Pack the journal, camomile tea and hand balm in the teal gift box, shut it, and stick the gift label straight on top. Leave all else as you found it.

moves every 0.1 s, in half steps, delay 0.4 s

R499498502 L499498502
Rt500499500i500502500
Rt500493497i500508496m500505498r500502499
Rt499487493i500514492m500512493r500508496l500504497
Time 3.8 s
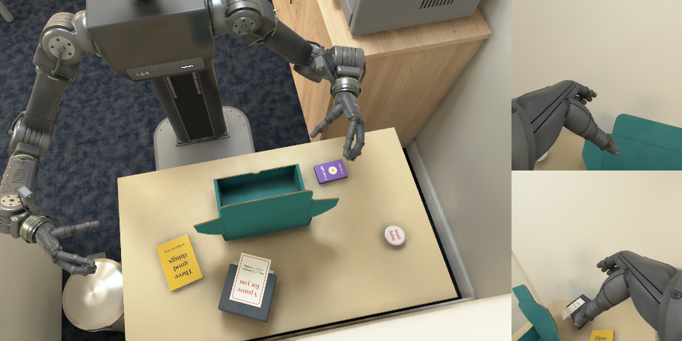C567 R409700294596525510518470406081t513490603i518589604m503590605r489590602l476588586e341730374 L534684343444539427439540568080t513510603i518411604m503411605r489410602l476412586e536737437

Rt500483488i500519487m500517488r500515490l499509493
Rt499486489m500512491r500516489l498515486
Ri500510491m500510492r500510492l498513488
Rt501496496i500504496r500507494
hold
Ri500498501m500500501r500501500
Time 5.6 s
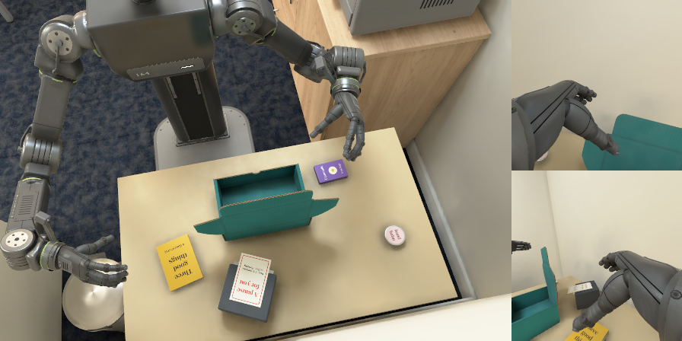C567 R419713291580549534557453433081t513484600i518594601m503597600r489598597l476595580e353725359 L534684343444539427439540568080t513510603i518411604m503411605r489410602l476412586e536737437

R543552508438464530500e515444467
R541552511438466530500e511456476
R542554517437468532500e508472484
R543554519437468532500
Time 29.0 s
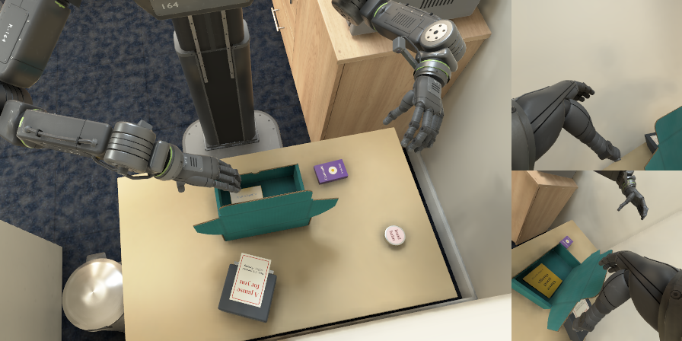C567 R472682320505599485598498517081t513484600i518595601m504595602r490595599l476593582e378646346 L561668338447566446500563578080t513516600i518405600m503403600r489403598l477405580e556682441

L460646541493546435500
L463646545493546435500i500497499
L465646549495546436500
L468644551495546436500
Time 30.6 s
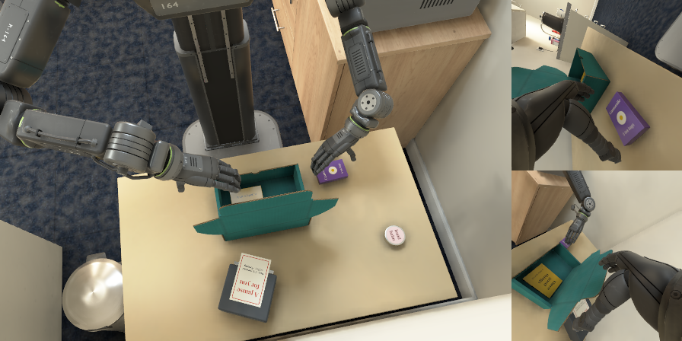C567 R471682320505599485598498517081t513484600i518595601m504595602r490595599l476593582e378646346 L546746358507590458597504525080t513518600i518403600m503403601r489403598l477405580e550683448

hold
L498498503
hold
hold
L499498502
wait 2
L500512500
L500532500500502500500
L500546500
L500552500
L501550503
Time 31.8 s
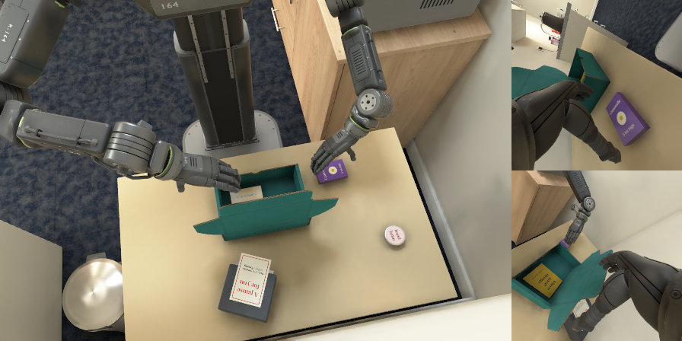C567 R471682320505599485598498517081t513484600i518595601m504595602r490595599l476593582e378646346 L546746358507591458597504525080t513518600i518403600m503403601r489403598l477405580e550683448

L499544502
L499532502
L499520502
hold
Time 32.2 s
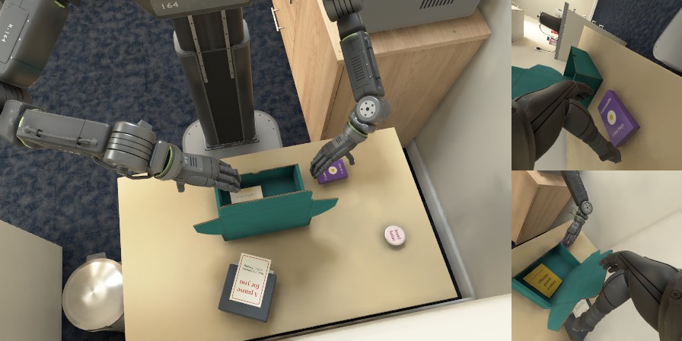C567 R471682320505599485598498517081t513484600i518595601m504595602r490595599l476593582e378646346 L546753358507591458597504524080t513518600i518403600m503403601r489403598l477405580e549684446

hold
hold
Lt500494503i500505503m500504503r500504502l500509506
Lt500489505i500510505m500509504r500510504l500513508
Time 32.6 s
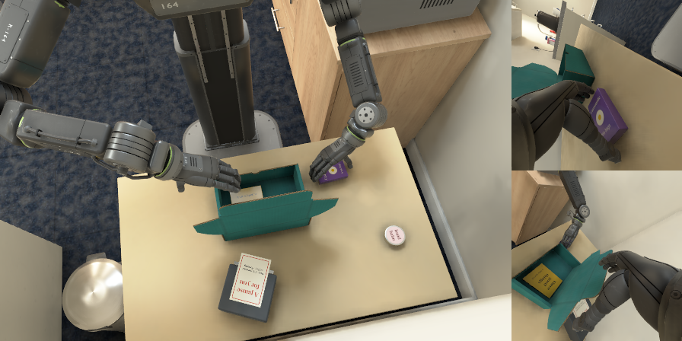C567 R471682320505599485598498517081t513484600i518595601m504595602r490595599l476593582e378646346 L546758358507591458597504524080t513518600i518403600m503403601r489403598l477405580e548686443

Lt500487505i500513505m500512504r500512503l500512507
Lt500489503i500512503m500512502r500511502
Lt500498501i500499500m500498500r500502501l500498499
Lt500493502i500500501m500496499
Lt500488502i500503501m500498499r500498500
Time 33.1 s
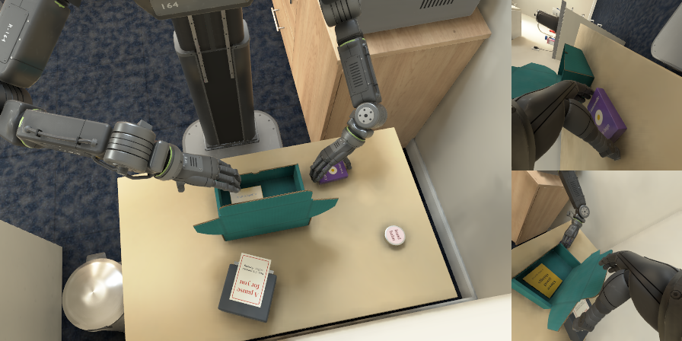C567 R471682320505599485598498517081t513484600i518595601m504595602r490595599l476593582e378646346 L546758358507591458597504524080t513513602i518408603m503407603r489407600l477413586e548686443

Lt501490502i500507502m500501500
Lt501489502i500510503m500505501r500503500l500502501
Lt501489502i500512503m500506501r500505500l500503502
Lr500504500
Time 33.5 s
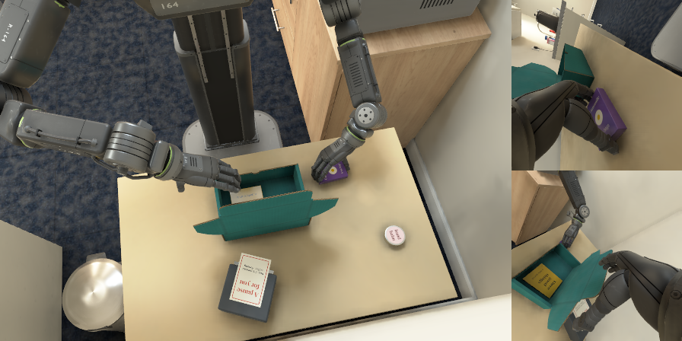C567 R471682320505599485598498517081t513484600i518595601m504595602r490595599l476593582e378646346 L546758358507591458597504524080t512509604i518410604m503411605r489414602l477416588e548686443

hold
hold
L500474500
L499448497498502499500e506494516
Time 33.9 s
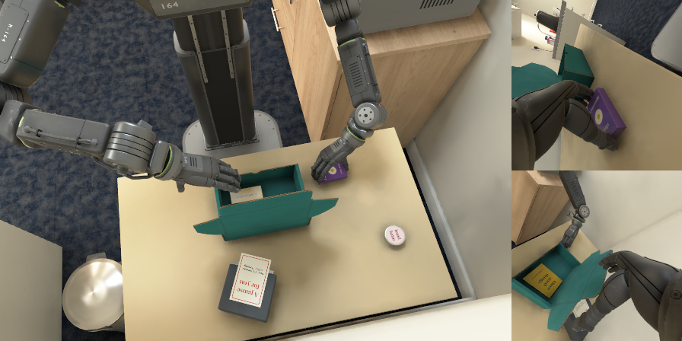C567 R471682320505599485598498517081t513484600i518595601m504595602r490595599l476593582e378646346 L546758358507591458597504524080t513506604i518412604m503412605r489418602l476417588e548686443

L495416482
L485400466497502501500
L461394457496502502500t499487503i499509503m500503501
L435400454
L402422459498504503500
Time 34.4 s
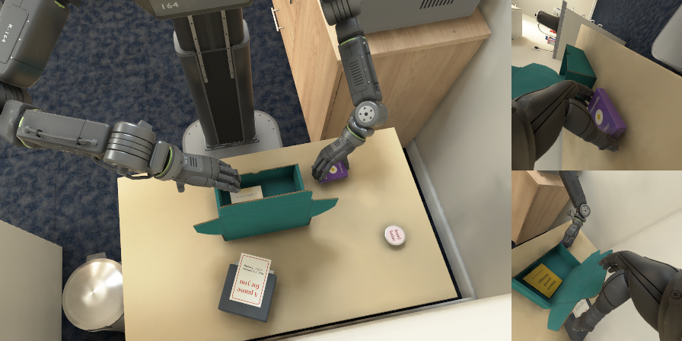C567 R471682320505599485598498517081t513484600i518595601m504595602r490595599l476593582e378646346 L546755358507591458597504524080t513507604i518413604m503413605r489418602l476418589e548685444

L380446460499504502500e462522474
L364468459499504502500e444530465
L358482457500504500500t502486503m500502500e431534456
L355492454500504500500e426532445
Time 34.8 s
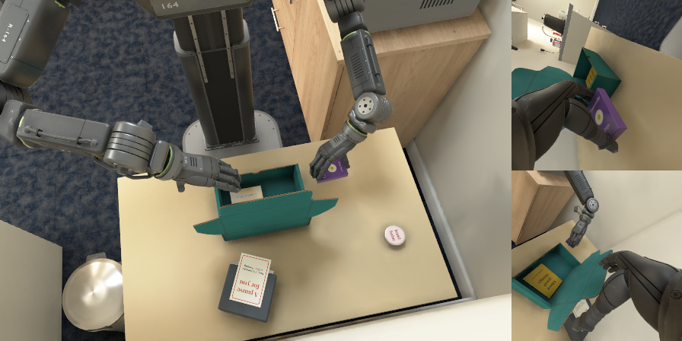C567 R472682320505599485598498517081t513484600i518595601m504595602r490595599l476593582e378646346 L542739352506590457597504523080t512508604i518411604m503413605r489418602l476418589e550684444

L359496449501504498500
L364502445e446520430
L373506446501504498500e464514425
L394512453e485506430
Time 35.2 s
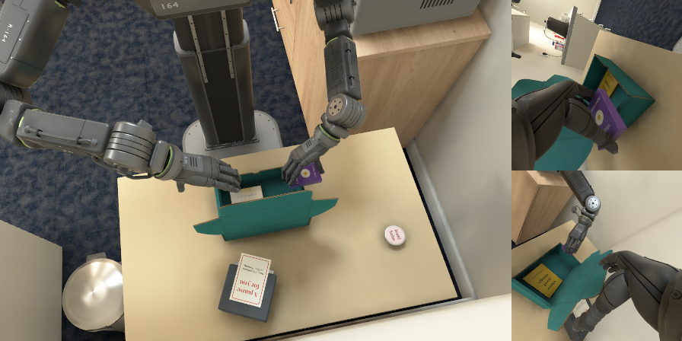C567 R471682320505599485598498517081t513484600i518595601m504595602r490595599l476593582e378646346 L521733345505590457598505521080t512508604i518412604m503413606r489418602l476418589e543689440

L418516464e494502441
L451514479e500498461
L477510492
hold
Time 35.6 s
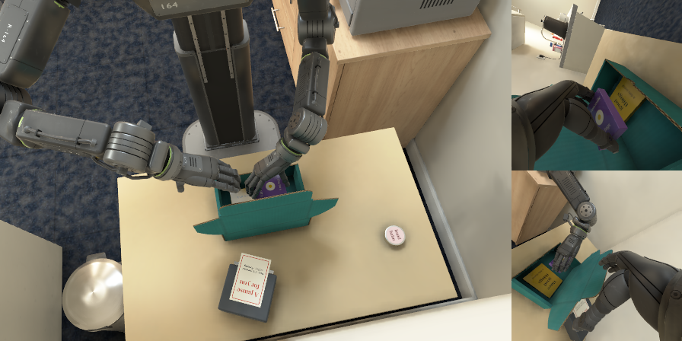C567 R471682320505599485598498517081t513484600i518595601m504595602r490595599l476593582e378646346 L499733336505590458598503519080t513508604i518412604m503413605r489418602l476418589e533692429

hold
hold
hold
Lt499487503
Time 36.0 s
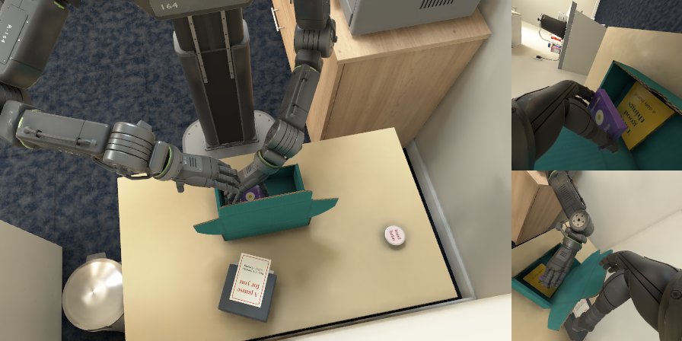C567 R471682320505599485598497517081t513484600i518595601m504595602r490595599l476593582e378646346 L488735331505590458598503518080t513508604i518412604m503413605r489418602l476418589e532693422

hold
L503500502
hold
hold
hold
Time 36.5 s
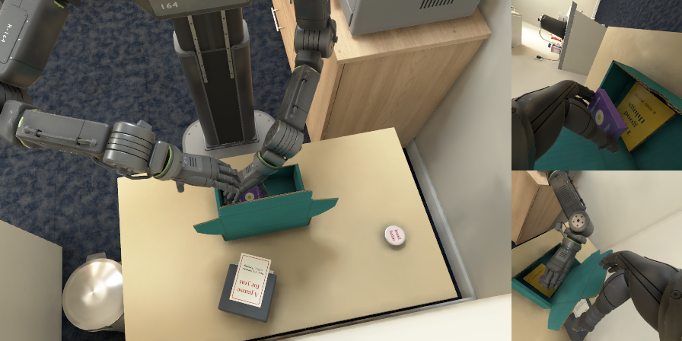C567 R471682320505599485598497517081t513484600i518595601m504595602r490595599l476593582e378646346 L488736331505590458598503518080t513508604i518412604m503413605r489418602l476418589e532692422

Lt502486503
hold
hold
L501526503
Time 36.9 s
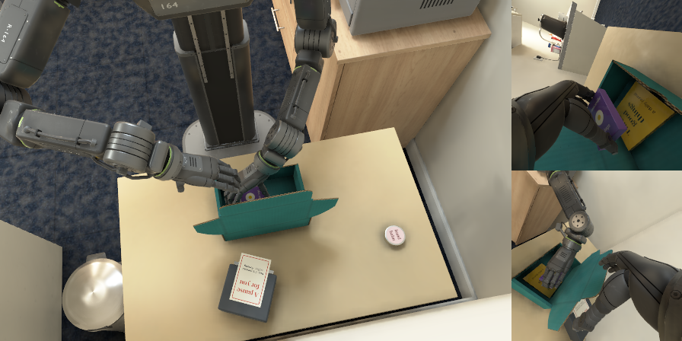C567 R471682320505599485598497517081t513484600i518595601m504595602r490595599l476593582e378646346 L489736331505590458598503518080t512509604i518412605m503413605r489418602l476418589e532692422

L499556502e516498487
L499580502e515496481
L502586501e509498480
L502574504
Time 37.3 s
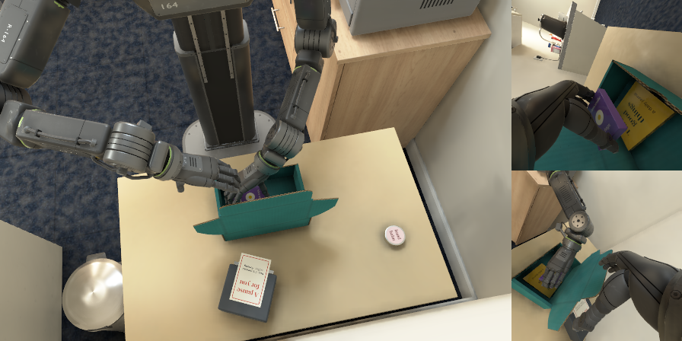C567 R471682320505599485598497517081t513484600i518595601m504595602r490595599l476593582e378646346 L489736331505590458598503518080t513508604i518412604m503413605r489418602l476418589e532692422

L502558504
L501536503
L501520503t500490502i500507502
Lt500497501i500502501m500501500
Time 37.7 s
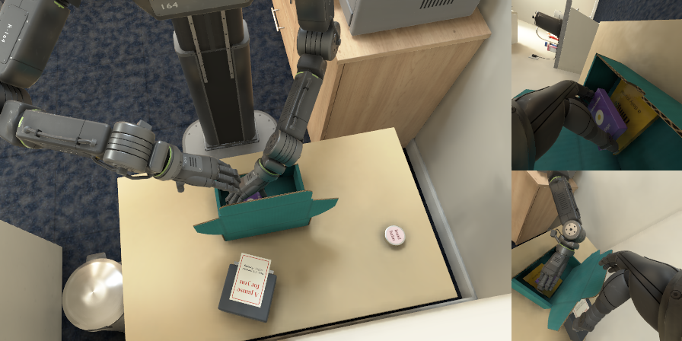C567 R471682320505599485598498517081t513484600i518595601m504595602r490595599l476593582e378646346 L488748331505590458598503518080t513508604i518412604m503413605r489418602l476418589e534692420

Lt500501500i500499500m500499500r500499500
L501502503m500498500r500498500l500499499
Lt500501500i500498499m500497500r500497500l500498499
Lt500501500i500498499m500497499r500497500l500497498
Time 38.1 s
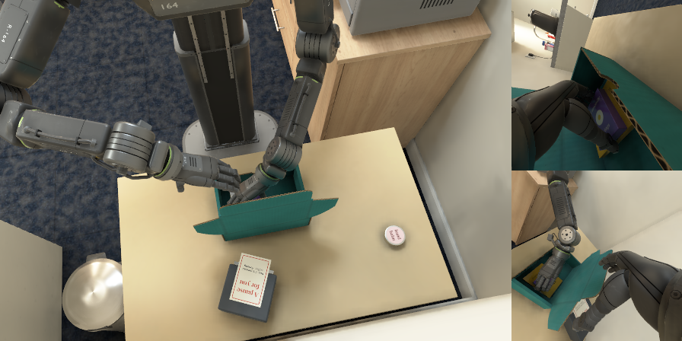C567 R471682320505599485598497517081t513484600i518595601m504595602r490595599l476593582e378646346 L489754331505590458598503518080t513508604i517411604m503413605r489418602l476418589e533692418

Lt500504498i500495497m500495498r500494500l500495497
Lt500505497r500491498l500493496
Lt500503498i500498499
Li500501500
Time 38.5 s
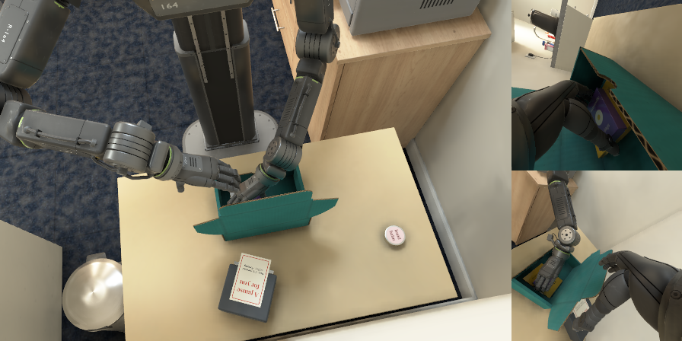C567 R471682320505599485598497517081t513484600i518595601m504595602r490595599l476593582e378646346 L489754331505590458598503518080t513511603i517409603m503411605r489416602l477418589e533692418

Li500502501r500498499l499497498
Ll499497498
hold
hold
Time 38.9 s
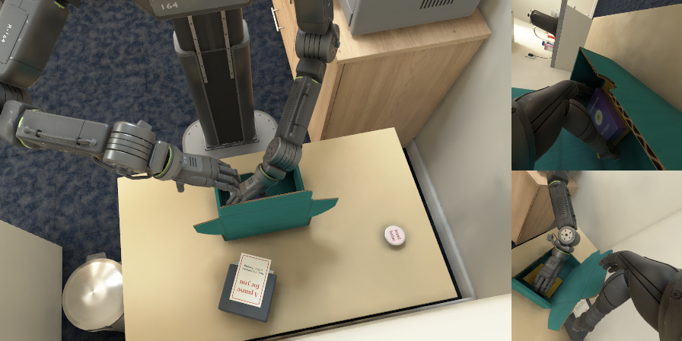C567 R471682320505599485598497517081t513484600i518595601m504595602r490595599l476593582e378646346 L489755331505590458598503518080t513515601i517405601m503407604r489407601l477411585e533692418

L499472502l500499499
L501444503
L512424508499496502500l501500500
L528420516499494504500t500498502i501503502m500503502r500502501l500504503
L558424529496492509500t500493503i500508503m500506501r500508502l500506503
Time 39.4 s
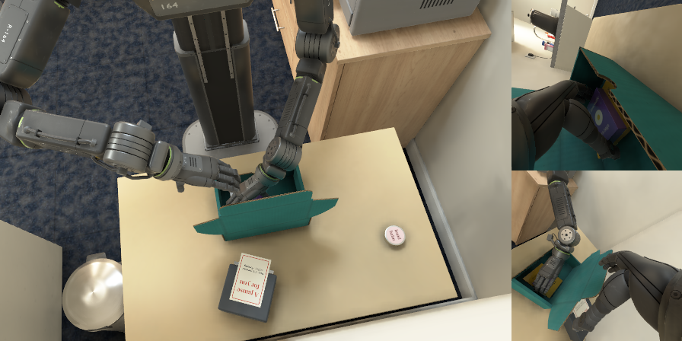C567 R471682320505599485598497517081t513484600i518595601m504595602r490595599l476593582e378646346 L489754331505590458598503518080t513515601i517407602m503406603r489406600l476408583e533692418

L586430544496492514500t500490503i500506502m500506501r500510502l500505503e569480566
L616440554492492519500t500495502i500504502m500505501r500503501e590466577
L632452558492494523500i500504501m500505501r500503500l500499500e599454579
L645468554493494524500t500501500m500504500r500502500e600446570
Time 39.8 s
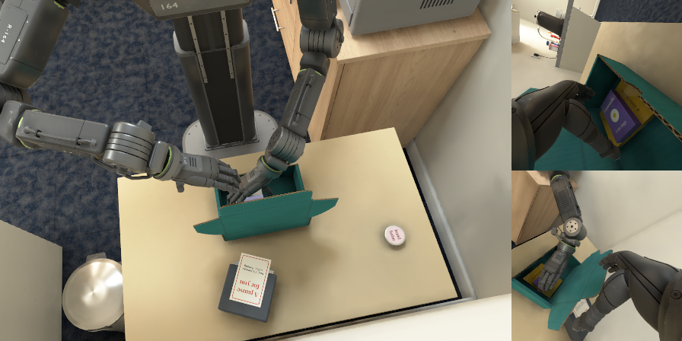C567 R471682320505599485598497517081t513484600i518595601m504595602r490595599l476593582e378646346 L491743332504590457598505520080t513514602i518408603m503408604r489407600l477411585e536692421

L650482545493492524500t500499500l500501500e586446558
L655494532496488524500t500496501m500499500l500502501e563454542
L656504518497482522500t500491501i500503500m500501500l500502501
L656514501501474517500t500498500i500499500m500501500
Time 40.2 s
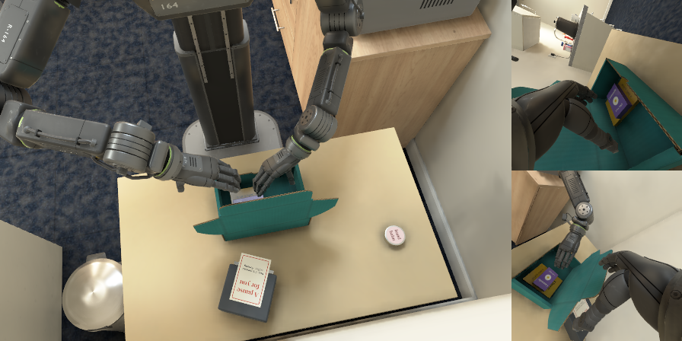C567 R471682320505599485598497517081t513484600i518595601m504595602r490595599l476593582e378646346 L508734341497589454596516523080t513508604i517416605m503415606r489415602l477414587e549687433

L651520486505464511500m500501500
L645524463511454502500
L638526445515446496500
L626524428517438490500
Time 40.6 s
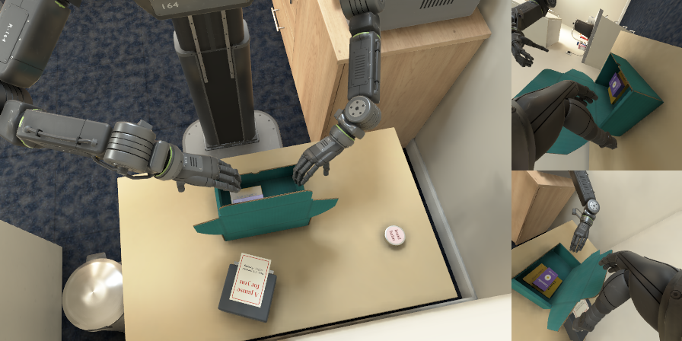C567 R472682320505599485598497517081t513484600i518595601m504595602r490595599l476593582e378646346 L532733345488587452591529529071t513502605i517419606m503416605r489416602l477416588e560680441

L615522415518432483500
L604516406519428479500
L594510399517428475500
L586506397514430476500
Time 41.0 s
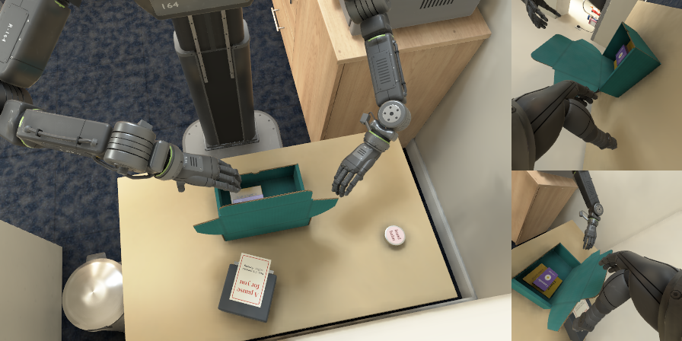C567 R472682320505599485598498517081t513484600i518595601m504595602r490595599l476593582e378646346 L556737339497589455581528552075t513504604i517416606m503417605r489416602l477417588e563679438

L578506398511432476500
L561518413509442480500
L541528436506454484500
L520524463502472489500
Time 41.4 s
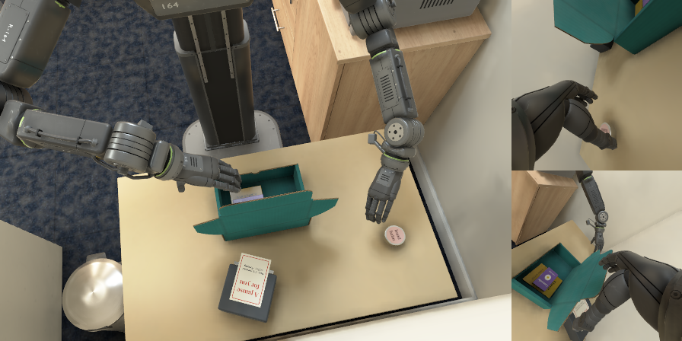C567 R472682320505599485598498517081t513484600i518595601m504595602r490595599l476593582e378646346 L573741325521593470557513581075t513504604i517416606m503417605r489416602l477417588e564679426

L507514483502486494500
hold
hold
hold
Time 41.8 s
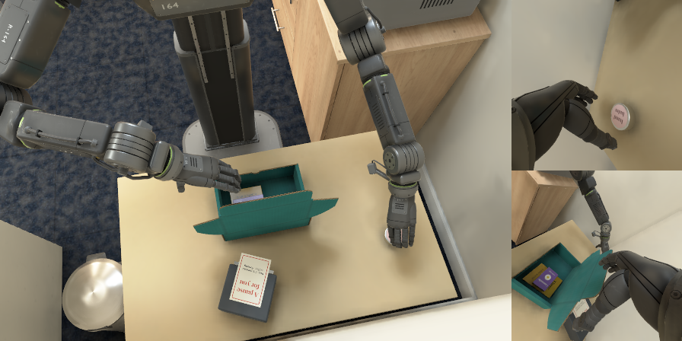C567 R471682320505599485598498517081t513484600i518595601m504595602r490595599l476593582e378646346 L584744312538591484530505595075t513504604i517416606m503417605r489416602l477417588e557682410

hold
hold
hold
hold
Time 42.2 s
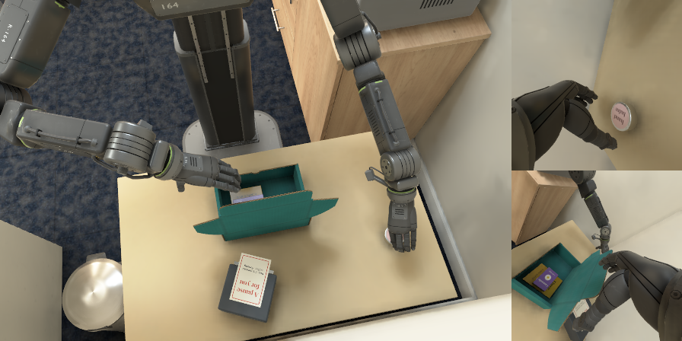C567 R471682320505599485598498517081t513484600i518595601m504595602r490595599l476593582e378646346 L585745311540591486527504596075t513504604i517416606m503417605r489416602l477417588e554683406

hold
L498516503
L498534503500498500500
L498548503
L499550504498498499500
L499546502
L499540502
L499528502
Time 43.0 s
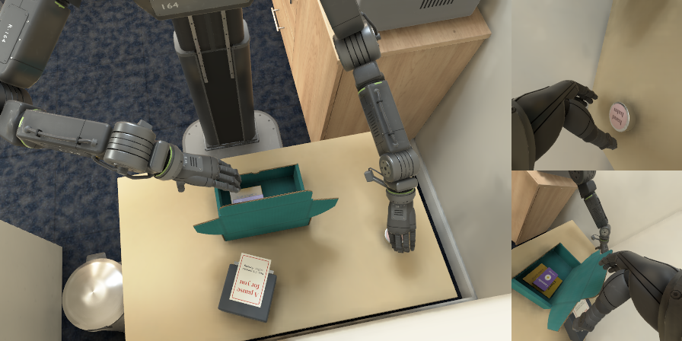C567 R471682320505599485598498517081t513484600i518595601m504595602r490595599l476593582e378646346 L585748311540591486527504596075t513504604i517416606m503417605r489416602l477417588e554683406

hold
hold
L499500502
hold
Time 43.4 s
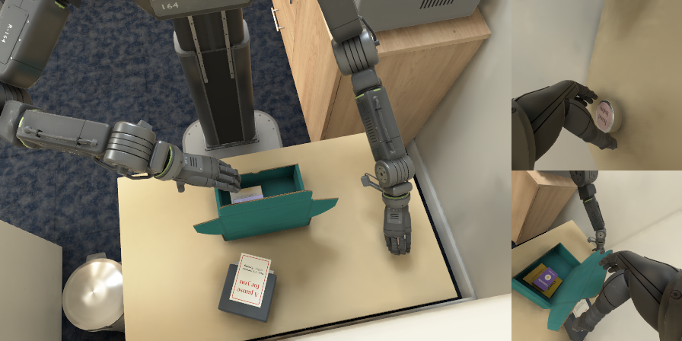C567 R471682320505599485598498517081t513484600i518595601m504595602r490595599l476593582e378646346 L585756311540590485526504597075t513504604i517416606m503417605r489416602l477417588e553682401

Lt500497500i500502500m500503500r500503500l500497498
Lt500491500i500507500m500508500r500509500l500501500
Lt500488500i500511500m500512500r500512500l500504502
Lt500488500i500510500m500512500r500512500l500503502
Lt500488500i500510500m500512500r500512500
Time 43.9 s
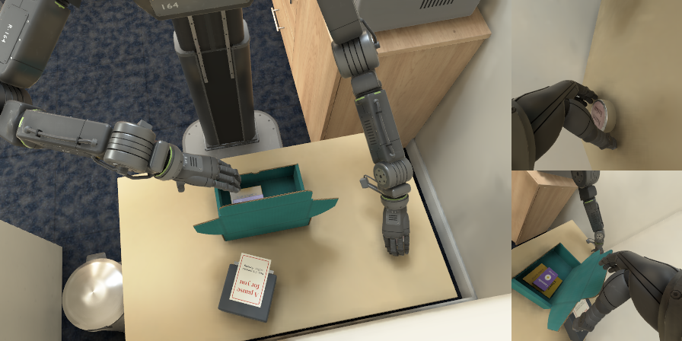C567 R471682320505599485598498517081t513484600i518595601m504595602r490595599l476593582e378646346 L585758311540590485526504597075t513504604i517416606m503417605r489416602l477417588e552681400

Lt500495500i500510500m500505500r500505500l500504502
Li500499500m500500499l500509503
Lt500487498i500502499m500501499l500512502
Lt501478497i500506499m500503499
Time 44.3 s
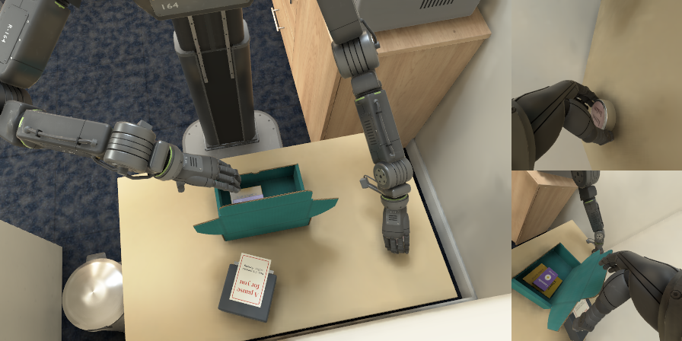C567 R471682320505599485598498517081t513484600i518595601m504595602r490595599l476593582e378646346 L585758311540590485526504597052t513493605i517427606m503428605r489428602l477418589e552681400

Lt501479496i500510499m500506499
Lt501480497i500513499m500510499r500502500l500502500
Ll500502500
hold
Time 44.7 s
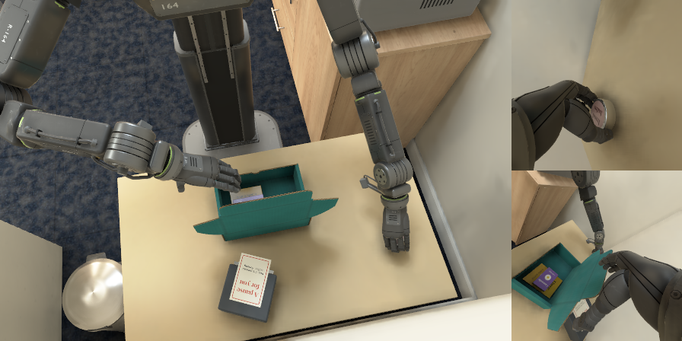C567 R471682320505599485598498517081t513484600i518595601m504595602r490595599l476593582e378646346 L585758311540590485526504597049t513491604i518428606m503430605r489433602l477428592e552681400

Lt501480496
hold
hold
L495472504502500501500
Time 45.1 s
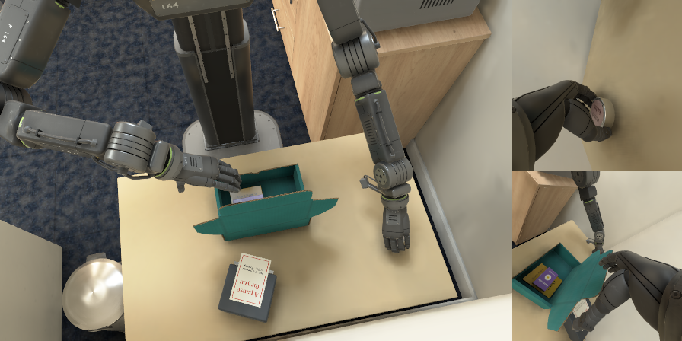C567 R471682320505599485598498517081t513484600i518595601m504595602r490595599l476593582e378646346 L585758311540590485526504597047t513489604i518428605m503430605r489435602l477433592e552681400

L490448508
L472430527508500503500
L453428553516500506500e486528578
L434428581523498506500
L423432600524498507500
L414434611523498506500
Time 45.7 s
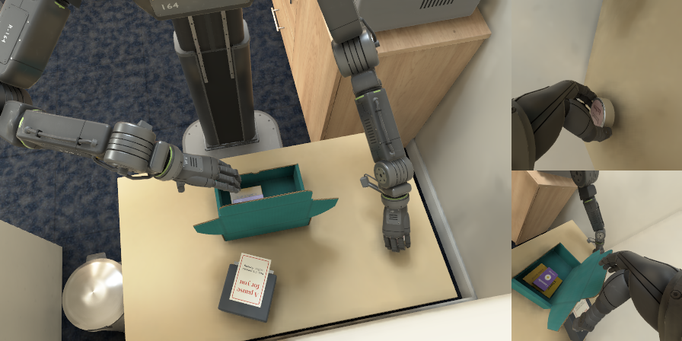C567 R472682320505599485598498517081t513484600i518595601m504595602r490595599l476593582e378646346 L584755311540591486526504597047t513489604i518428605m503430605r489435602l477433592e553682402

L405438612518498505500
L392444603
L378448592503500502500
L364458570496500499500
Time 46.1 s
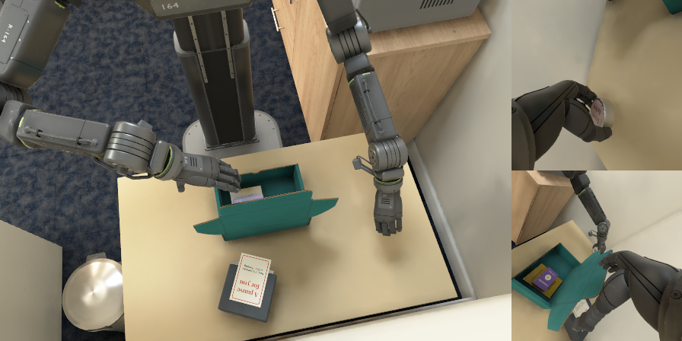C567 R471682320505599485598498517081t513484600i518595601m504595602r490595599l476593582e378646346 L575744321537593495526495596047t513489604i518428605m503430605r489435602l477433592e550687417

L352466548489500498500
L344480521484500494500e418514536
L344490496482498495500e439510512
L346502474482500495500e465510484
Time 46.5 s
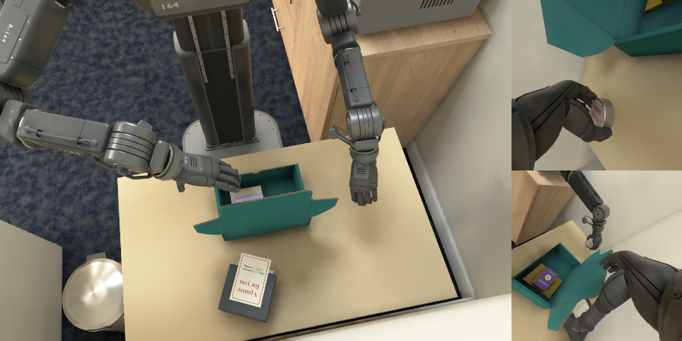C567 R472682320505599485598498517081t513484600i518595601m504595602r490595599l476593582e378646346 L559734338536593502525489596047t513489604i518428605m503430605r489435602l477433592e545689433

L357512462482500495500e482510459
L383524460485500497500e497510447
L412528465489500498500e504506447
L448524477493502500500e508504462
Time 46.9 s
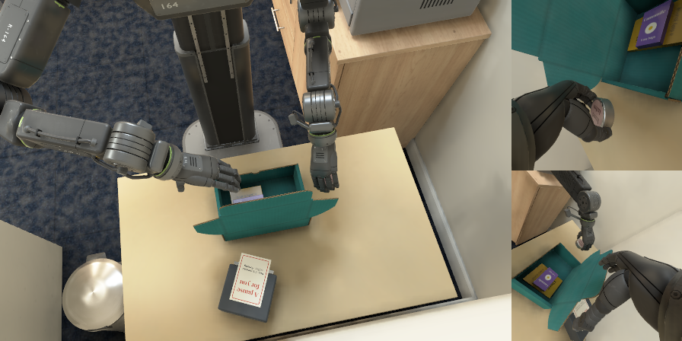C567 R471682320505599485598498517081t513484600i518595601m504595602r490595599l476593582e378646346 L535730343538592495525495597047t513489604i518428605m503430605r489435602l477433592e533691441

Le507500478
hold
hold
hold
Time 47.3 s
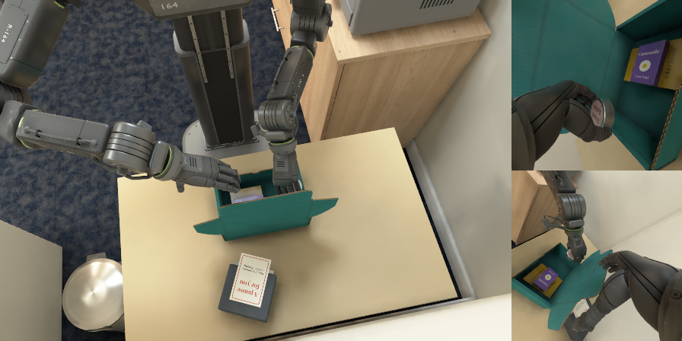C567 R471682320505599485598498517081t513484600i518595601m504595602r490595599l476593582e378646346 L515733337541591488524502597047t513489604i518428605m503430605r489435602l477433592e530692434

hold
hold
hold
L502500504i498513499m502509498
